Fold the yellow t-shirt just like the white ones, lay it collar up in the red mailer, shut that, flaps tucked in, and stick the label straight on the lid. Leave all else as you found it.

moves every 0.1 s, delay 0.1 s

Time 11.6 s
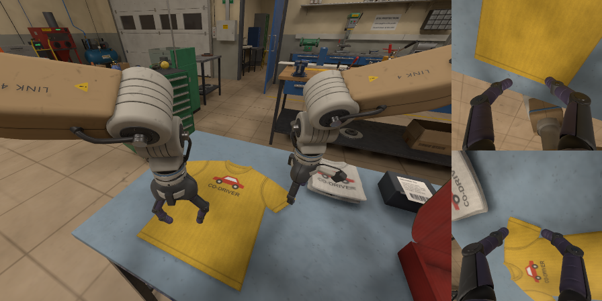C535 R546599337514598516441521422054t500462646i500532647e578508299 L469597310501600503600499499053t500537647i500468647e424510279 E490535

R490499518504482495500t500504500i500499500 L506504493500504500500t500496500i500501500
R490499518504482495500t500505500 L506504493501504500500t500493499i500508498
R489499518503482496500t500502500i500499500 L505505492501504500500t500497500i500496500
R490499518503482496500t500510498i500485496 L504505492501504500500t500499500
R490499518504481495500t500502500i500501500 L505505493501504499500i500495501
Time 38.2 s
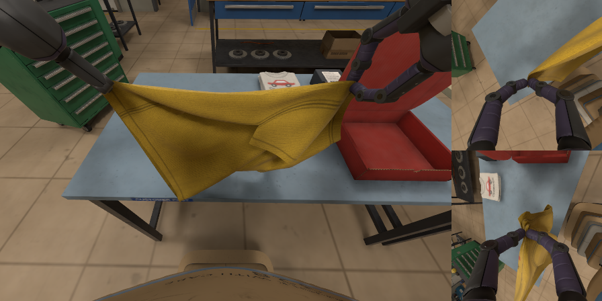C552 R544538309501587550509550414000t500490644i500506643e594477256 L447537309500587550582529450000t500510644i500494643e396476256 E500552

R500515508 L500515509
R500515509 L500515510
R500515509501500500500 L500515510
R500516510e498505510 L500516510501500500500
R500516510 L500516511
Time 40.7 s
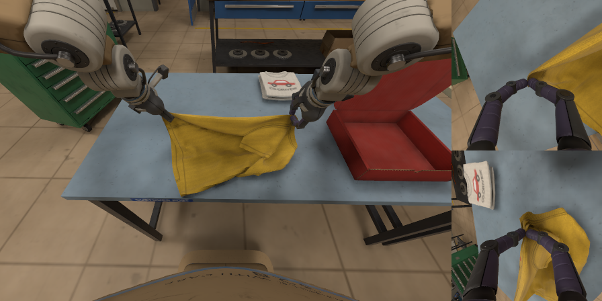C552 R545588349501584554509554416000t500490644i500506643e587505290 L447587351500584554582531452000t500510644i500494643e405504291 E500552

R501515518502500500500 L500515518
R500514517 L500514518
R500513517 L500514517
R500513517 L500513517
R501513517 L500512517
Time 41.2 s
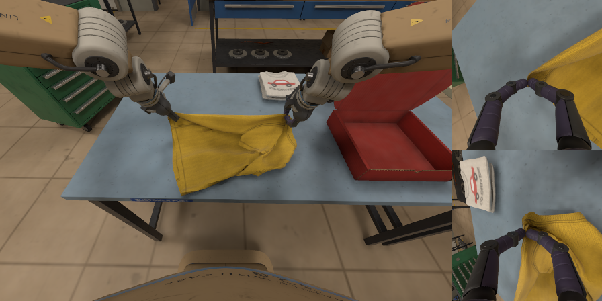C552 R545597360501583555509555417000t500490644i500506643e584513294 L447597362500584555582532452000t500510644i500494643e408512296 E500552

R500513518501500501500 L500512517502500500500
R500511518 L500512517
R500510517502500500500 L500511517
R500510516e492518507 L500510516
R500510516e493519506 L500510516
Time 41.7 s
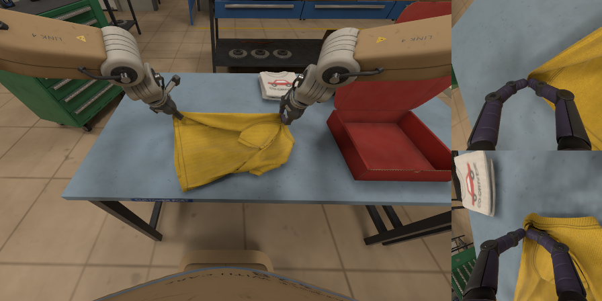C552 R545604370501583556509556417000t500490644i500506643e580521298 L447603371500583556582532453000t500510644i500494643e413519299 E500552

R500509516 L500510516501500499500
R500509515 L500509515
R500508515 L500508514
R501508514 L500507514
R500507513502500500500 L500507513501500500500
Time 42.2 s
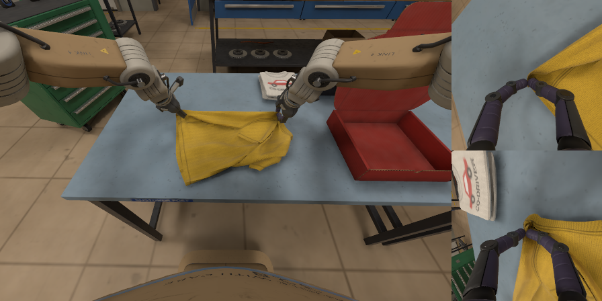C552 R545609379501583556509556417000t500490644i500506643e575528300 L447609380500583556582532453000t500510644i500494643e418526301 E500552

R500506514e489518504 L500507513502500500500
R500506513 L500506513
R501505512 L500505512
R500505511 L499505511
R500504509 L500505509
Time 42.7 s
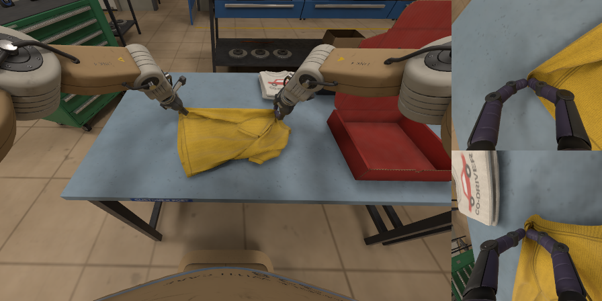C552 R545613387501582557509557418000t500490644i500506643e569535301 L447613388500582557582532453000t500510644i500494643e425533302 E500552

R500502505
L499499499
hold
hold
hold
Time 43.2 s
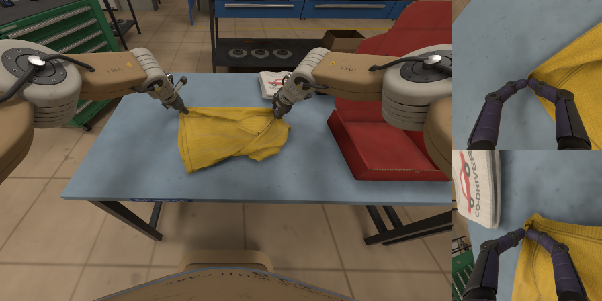C552 R545614389501582557509557418000t500490644i500506643e566536302 L447614391500582557582533453000t500510644i500494643e427535302 E500552

hold
R501498497
L500498497
hold
L499498497
hold
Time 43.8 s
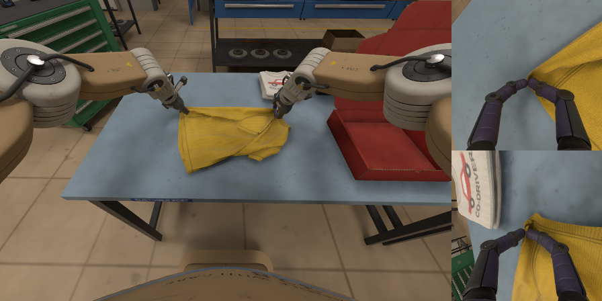C552 R545614389501582557509557418000t500490644i500506643e567536302 L447614390500582557582533453000t500510644i500494643e426535302 E500552

hold
hold
L500500498
Rt500515492i500480489 L500502498t500487494i500519490
Rt500501498i500497498 Lt500499499i500502498
Rt500491502i500511503 Lt500509502i500488503
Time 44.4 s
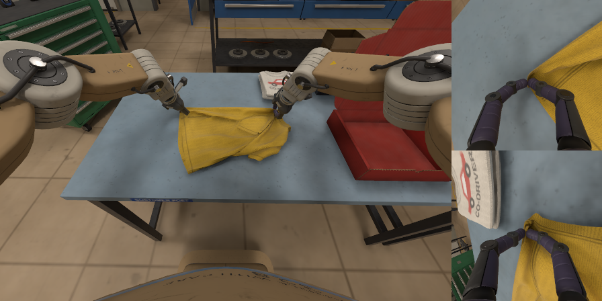C552 R545614389501582557509557418000t500490644i500506644e567536302 L447615391500582557582533453000t500511644i500494644e427536302 E500552

Rt500489502i500514503 L499499497t500511502i500485503
Rt500489502i500516503 Li500485503
Rt500495501i500508502 Lt500504501i500493501
Rt500499500i500502501
Rt500501500
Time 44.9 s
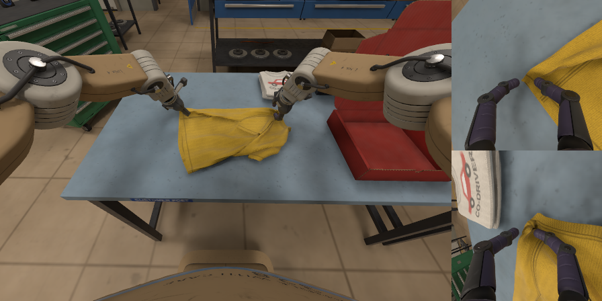C552 R545614389501582557509557418024t500479646i500519647e567536302 L447615390500582557582533453024t500521646i500480646e426536302 E500552

Ri500501500
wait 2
R501493497499500500500t500498500i500504500 L499490497499497498500t500502500i500498500
R501488497498500500500 L499481496497494497500
R501485497498500500500 L498478495496493496500
R500484496497500500500i500501500 L498479494495492495500
R500485496497500500500i500499500 L498482494495491495500
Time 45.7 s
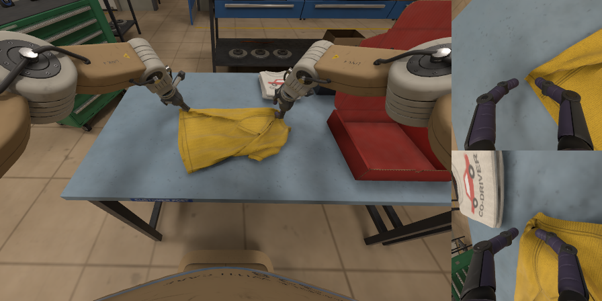C552 R546609389501584554509554416029t500477646i500523646e566533301 L447607389500585553588525460028t500523646i500478646e427531302 E500552

R500486495497500500500 L499488492495491495500
R500487495496500500500 L499490491496489495500
R500489494496500500500 L499491490496488495500
R499490492496501500500 L499492489496487495500
R498492490496501500500 L500493488496487495500
